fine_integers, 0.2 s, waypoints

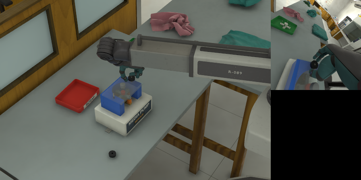R 663 104 177, 1 0 -100, -39 -92 0, 35, tips 15 23 122, 24 73 123, 6 72 123, -9 32 79, -18 32 70. Base. Camera -139 1199 1337, 43 -60 -67, -82 -57 -2
66292,10420,17712,-30784,6260,-89,3483,1525,2275,12209,2394,7286,12255,621,7232,12259,-872,3160,7866,-1798,3206,7015,0,0,0

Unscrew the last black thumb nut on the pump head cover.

66246,10414,17799,-30516,7605,32,2401,1525,2775,12209,2394,6386,12255,622,6832,12259,-872,3146,7813,-1782,3230,7072,-3,6,-2
